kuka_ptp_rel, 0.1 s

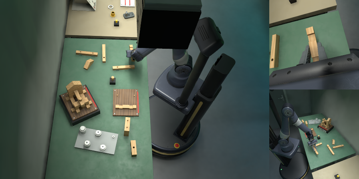R joints -30 28 119 -69 44 -47, 430 48 75, 49 -47 -73, -72 -70 -3, 22. Torso joints 505. Base. Camera -203 1100 1620, 24 -45 -86, -81 -58 8

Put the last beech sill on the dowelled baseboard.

PTP_REL {A1 -1.86, A2 -1.51, A3 1.34, A4 -1.66, A5 -1.37, A6 0.07}
GRIP(9.7)
